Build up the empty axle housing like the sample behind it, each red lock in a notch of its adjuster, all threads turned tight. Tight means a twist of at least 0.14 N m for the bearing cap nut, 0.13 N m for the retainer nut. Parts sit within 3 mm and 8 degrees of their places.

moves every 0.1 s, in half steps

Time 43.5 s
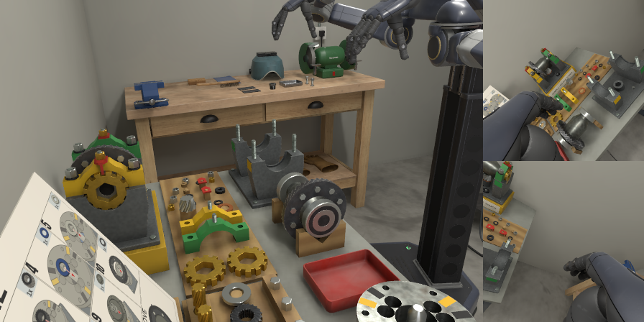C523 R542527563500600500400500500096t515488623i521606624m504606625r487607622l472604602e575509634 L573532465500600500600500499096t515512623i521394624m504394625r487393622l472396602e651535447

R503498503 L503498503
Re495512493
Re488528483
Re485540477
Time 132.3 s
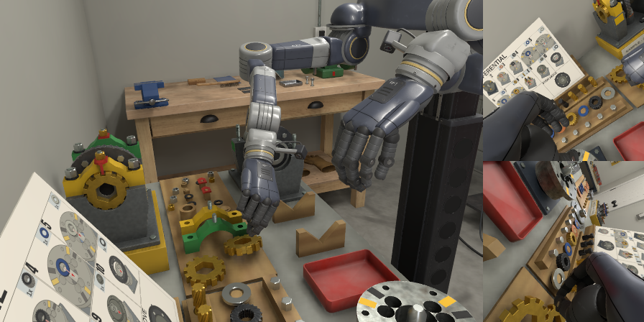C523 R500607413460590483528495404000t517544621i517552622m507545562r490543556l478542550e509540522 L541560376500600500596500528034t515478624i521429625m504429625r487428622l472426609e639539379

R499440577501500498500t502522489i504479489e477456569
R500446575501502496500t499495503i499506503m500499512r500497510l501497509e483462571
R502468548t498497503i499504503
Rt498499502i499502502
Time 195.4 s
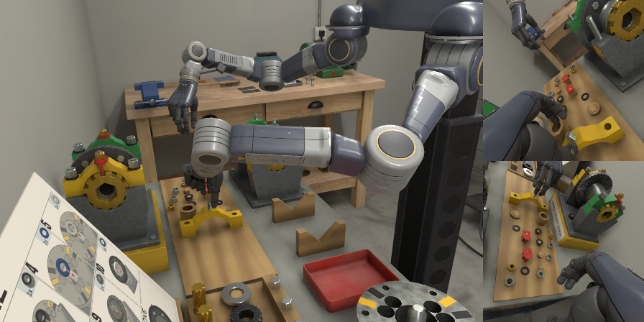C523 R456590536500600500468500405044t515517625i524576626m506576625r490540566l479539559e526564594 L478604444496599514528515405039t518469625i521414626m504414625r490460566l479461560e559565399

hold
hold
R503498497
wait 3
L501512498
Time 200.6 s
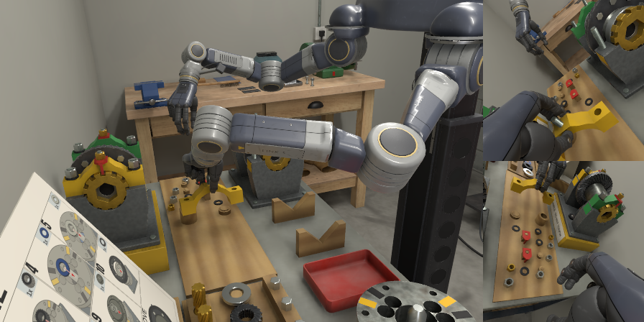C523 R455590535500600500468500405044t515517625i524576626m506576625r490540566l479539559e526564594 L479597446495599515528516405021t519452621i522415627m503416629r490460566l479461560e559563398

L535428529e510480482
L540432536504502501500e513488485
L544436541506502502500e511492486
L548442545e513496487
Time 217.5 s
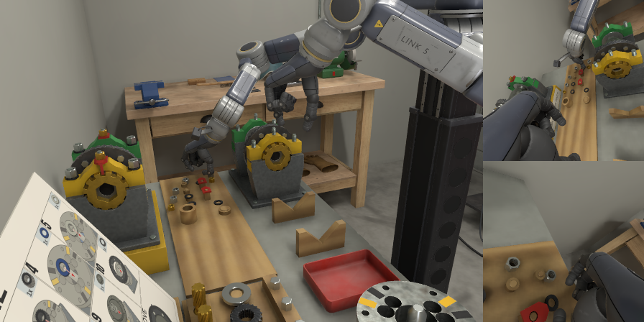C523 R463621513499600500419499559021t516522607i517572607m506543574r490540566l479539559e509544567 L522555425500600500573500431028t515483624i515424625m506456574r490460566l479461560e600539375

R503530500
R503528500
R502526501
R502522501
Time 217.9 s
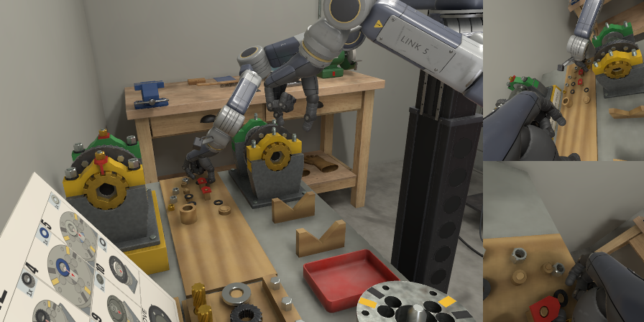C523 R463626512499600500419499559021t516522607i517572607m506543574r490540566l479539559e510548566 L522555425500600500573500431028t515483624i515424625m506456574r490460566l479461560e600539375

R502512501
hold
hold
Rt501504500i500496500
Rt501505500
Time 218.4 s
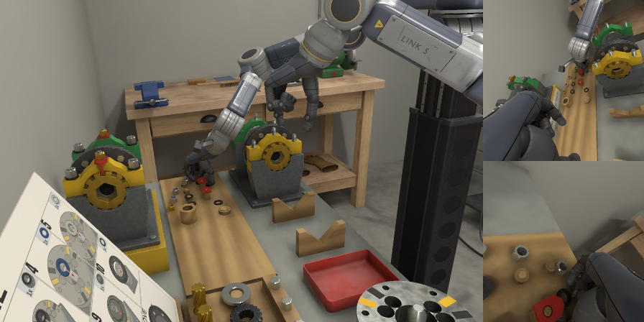C523 R463628512499600500419499559020t516522606i517571607m506543574r490540566l479539559e510549565 L522555425500600500573500431028t515483624i515424625m506456574r490460566l479461560e600539375

Ri500496500
Ri501496501
Ri500496501
Rt500502501i500496501
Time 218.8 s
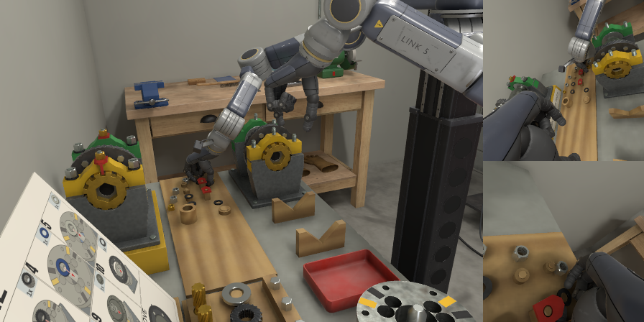C523 R463628512499600500419499559013t517527606i518566607m506543574r490540566l479539559e510549565 L522555425500600500573500431028t515483624i515424625m506456574r490460566l479461560e600539375

Rt500503500i500495500
Rt501503500i501495500
Ri500498500
Rt500501499i500498499m500500499r500501499
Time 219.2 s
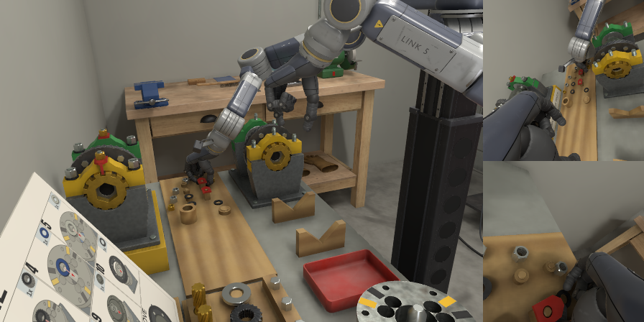C523 R463628512499600500419499559010t517528606i518563608m506543574r490540566l479539559e510549565 L522555425500600500573500431028t515483624i515424625m506456574r490460566l479461560e600539375

Rt500503498i500497498m500500497r500500497l501501498
hold
Rt501504499i501495499m500500497r500500497l501500497
Rm500500497r500500497l500500498
hold
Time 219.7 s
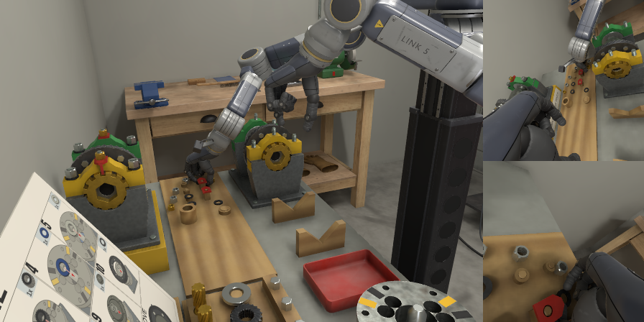C523 R463628512499600500419499559009t517529607i518563608m506543570r490540562l479539556e510549565 L522555425500600500573500431028t515483624i515424625m506456574r490460566l479461560e600539375

R502500501m500500497r500500497l500500498
R502486501501496498500e496486502
R502468501500490500500t500503498m500500497r500501498l500501498e496474515
R502460504500478500500e498470527
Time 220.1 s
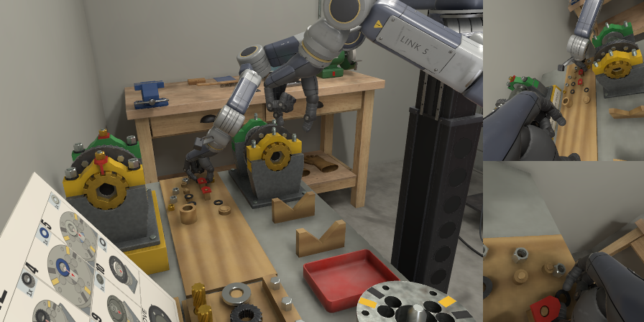C523 R463625512499600501417499556009t518529607i518563608m506543567r491540559l479540554e509546567 L522555425501600500573500431028t515483624i515424625m506456574r490460566l479461560e600539375

R505460504500468500500e502470535
R505462504500464500500m500501498r499501499l500501499e503470537
R506464502500464500500e506470539
R507464504500464500500e508470538
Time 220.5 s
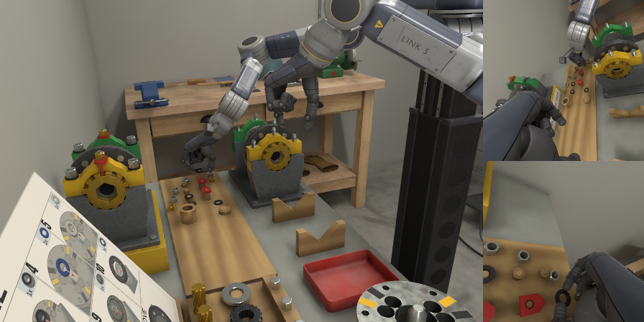C523 R463617512499600501406499533009t518529607i518563609m506544564r490541558l478541553e510540575 L522555425500600500573500431028t515483624i515424625m506456574r490460566l479461560e600539375

R507464504500464500500r500501499e511470540
R507464504498464499500e512468539
R510464503498464499500e513466537
R512466505500464500500e515466536
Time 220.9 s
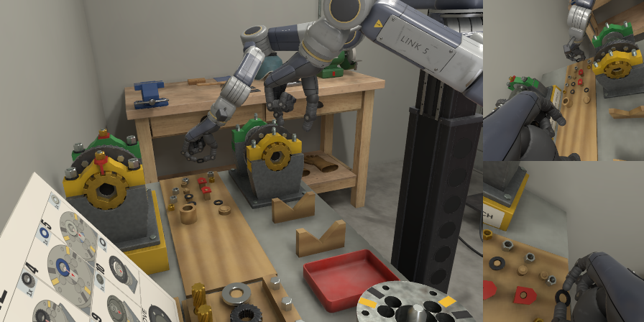C523 R465609513499600500400499506009t518529607i518563609m506544564r490542558l478541552e513532584 L522555425500600500573500431028t515483624i515424625m506456574r490460566l479461560e600539375

R512466505499464502500e517470535
R513466506500464500500e517466532
R516466506500464500500e517466532
R516468506498464499500e521464531
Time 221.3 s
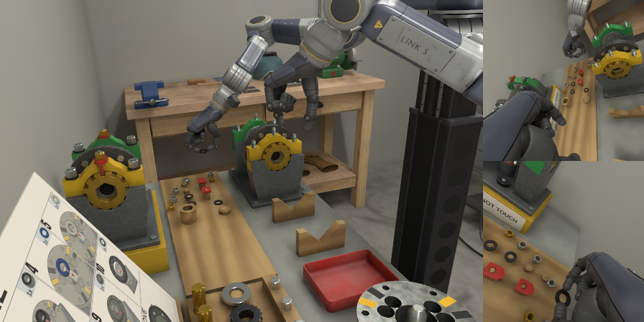C523 R467603514499600500402499481009t518529607i518563609m506544564r490542557l478541552e517525591 L522555425500600500573500431028t515483624i515424625m506456574r490460566l479461560e600539375

R516468506498464499500
R519470508500464500500
R521468507500464500500
R522470508500464500500
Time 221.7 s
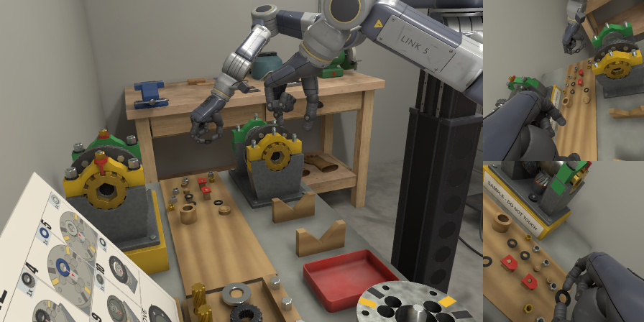C523 R471595515499600500412499452009t518529607i518563609m506544564r490542557l478541552e522516597 L522555425500600500573500431028t515483624i515424625m506456574r490460566l479461560e600539375

R522472508500464500500
R524474509500464500500
R524474509498464499500e527498527
R526474509498464499500
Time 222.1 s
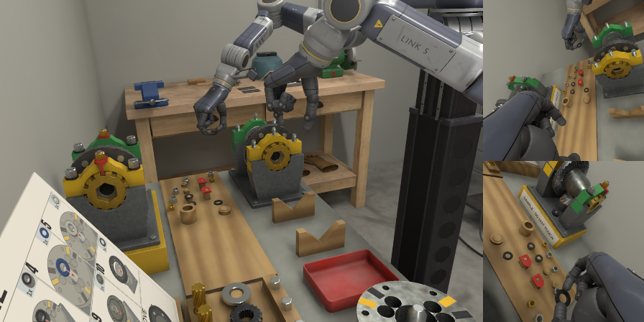C523 R476589517499600499428499430009t518529607i518563609m506544564r490542557l478541552e528511602 L522555425500600500573500431028t515483624i515424625m506456574r490460566l479461560e600539375

R529476509500462500500
R529478509500462500500
R531480510500464500500
R531482510500464500500
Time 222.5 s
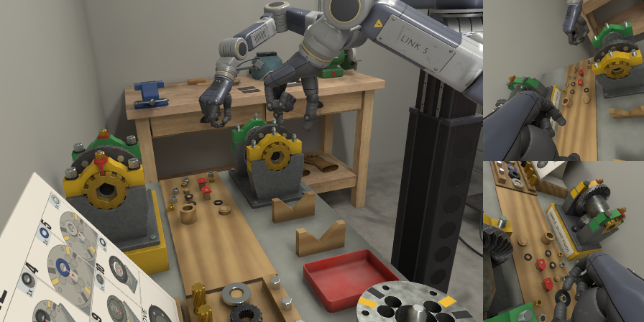C523 R482584519499600499450499413009t518529607i518563609m506544564r490542557l478541552e533516608 L522555425500600500573499431028t515483624i515424625m506456574r490460566l479461560e600539375

R532484511500462500500e514528514
R532488511500462500500e513526513
R532492511500462500500e508528506
R534498510500464500500e506528505
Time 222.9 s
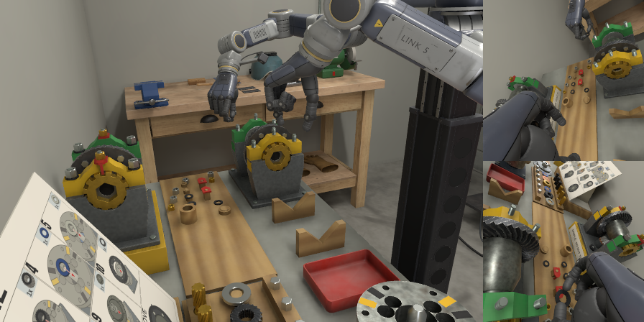C523 R489582521500600498477498403009t518529607i518563609m506544564r490542557l478541552e537522611 L522555425500600500573500431028t515483624i515424625m506456574r490460566l479461560e600539375

R532504511500464500500e503526503
R524512509500468500500
R515518504501474498500
R507512501501486498500
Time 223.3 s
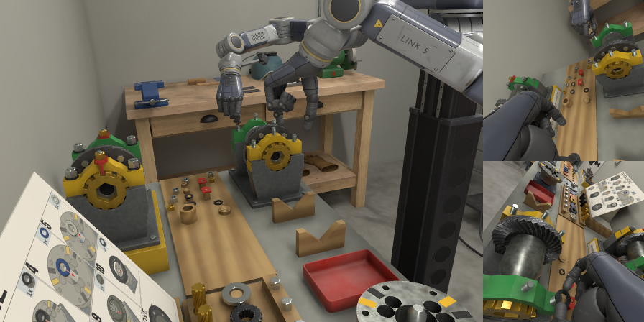C523 R494584522500600498500498400009t518529607i518563609m506544564r490542557l478541552e537527611 L522555425500600500573499431028t515483624i515424625m506456574r490460566l479461560e600539375

R503504500500496500500
hold
hold
R500502500
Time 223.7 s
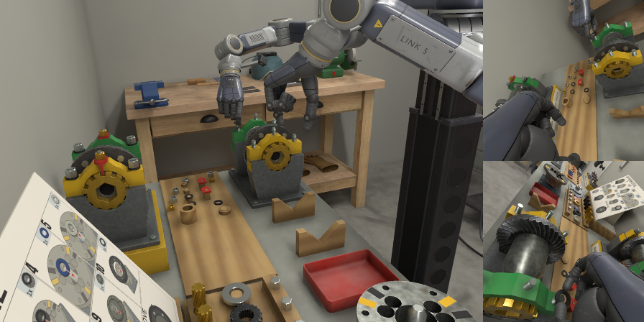C523 R494585522500600498502498400009t518529607i518563609m506544564r490542557l478541552e537528610 L522555425500600500573500431028t515483624i515424625m506456574r490460566l479461560e600539375

R498508499
R501512498
R503514500
R503516500t499502499i501495497
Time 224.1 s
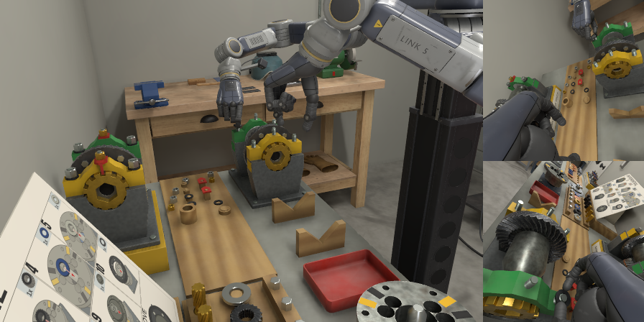C523 R494587522500600498502498400009t518529607i518563609m506544564r490542557l478541552e536530610 L522555425500600500573499431028t515483624i515424625m506456574r490460566l479461560e600539375

R502516501
hold
R502502501
hold
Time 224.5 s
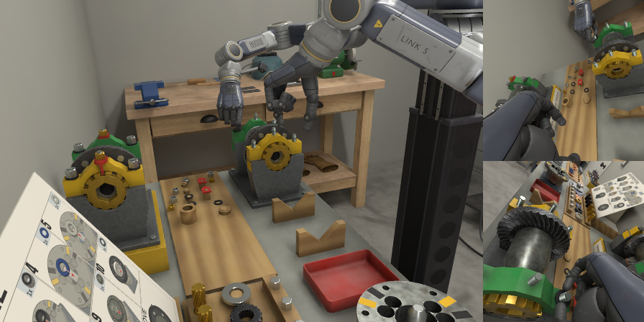C523 R494590522500600498502498400009t517529607i518563608m506544564r490542557l478541552e536531610 L522555425500600500573500431028t515483624i515424625m506456574r490460566l479461560e600539375

hold
Ri500496498
Rt500501499i500499499
Rt500499500i500501500
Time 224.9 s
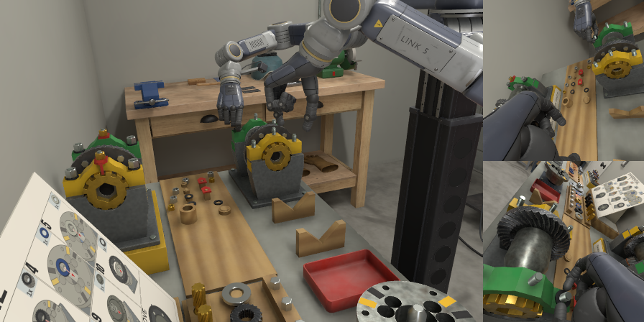C523 R494590522500600498502498400009t517529607i518563608m506544564r490542557l478541552e536531610 L522555425500600500573500431028t515483624i515424625m506456574r490460566l479461560e600539375

Rt500497500i500502500
Rt500496500i500504500
Rt499495500i499506500m500499504r500500502l500500502
Ri499505500m500499507r500500504l500500503
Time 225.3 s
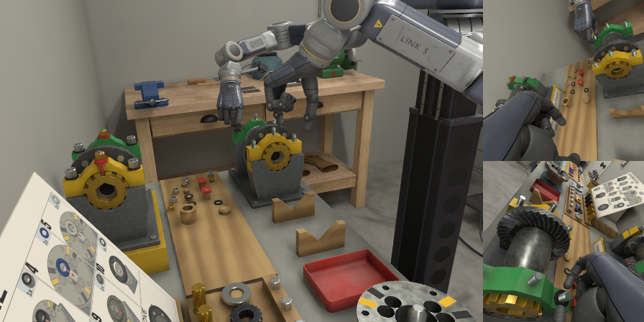C523 R494590522500600498502498400016t517525607i518567608m506544565r490542558l478541553e536531610 L522555425500600500573499431028t515483624i515424625m506456574r490460566l479461560e600539375

Rm500499507r500499503l501498505
Rt501500499m500500505r500500502l500499503
Rt501501499m500500503r500500502
Rr500500502l500500502
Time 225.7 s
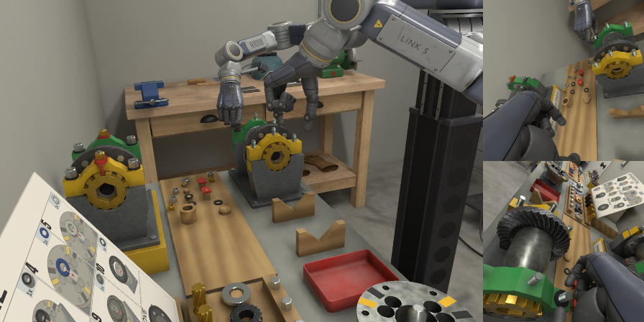C523 R494590522500600498502498400018t517524606i517570608m506543573r490542563l478540558e536531610 L522555425500600500573500431028t515483624i515424625m506456574r490460566l479461560e600539375

Rm500500501r500500502
Rr500500502
R503496500t500498500i500502500
R503478500m500500501r500499501l501499501e497480500
R500460497r500499501
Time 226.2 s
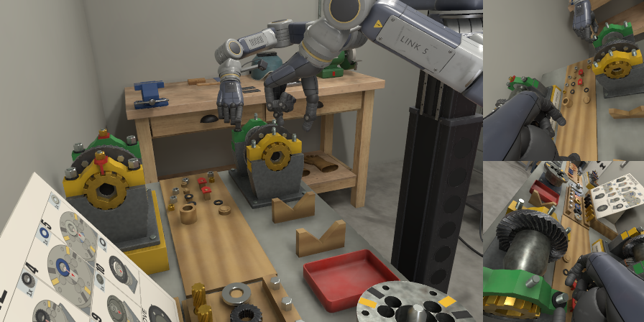C523 R494587522500600498502498400020t517522606i517572608m506543574r490541565l479539559e536529610 L522555425500600500573499431028t515483624i515424625m506456574r490460566l479461560e600539375

R487454487502510501500
R475462474502522501500r500499501
R459494456500528500500
R445532441500532500500e447494454 Le499500502
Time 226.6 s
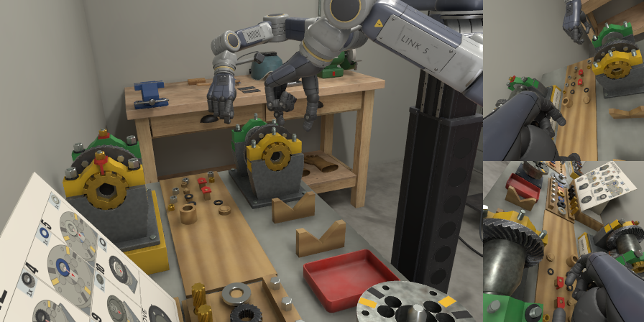C523 R488581516500600499488499401020t517522606i517572608m506543574r490540566l479539560e531524607 L522554425500600500573500431028t515483624i515424625m506456574r490460566l479461560e599539375

R442554439500534500500t499500500e444500448
R444562443499536502500e448502444
R448566444499536502500
R449566445499534502500
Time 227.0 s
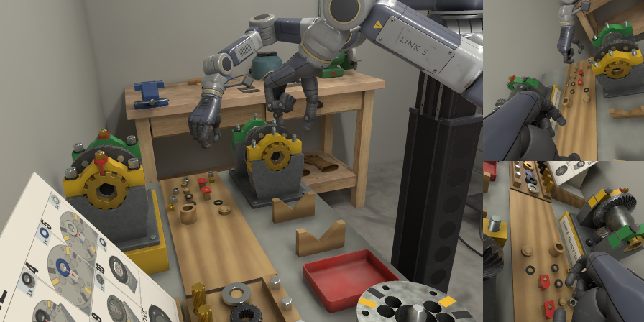C523 R473596502500600499460499408020t516522606i517572608m506543574r490540566l479539560e520524594 L522555425500600500573500431028t515483624i515424625m506456574r490460566l479461560e599540375

R448566447499534502500
R448568447500534503500
R451566449500534503500e461512418
R457560454500530503500e469518422
